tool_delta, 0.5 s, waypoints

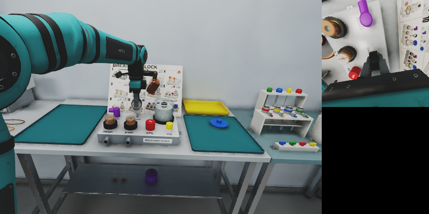R -102 314 718, 0 100 0, 0 0 100, 19. Camera 436, 2 41 91, 100 -4 0

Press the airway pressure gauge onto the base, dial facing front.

R499499525500500500481
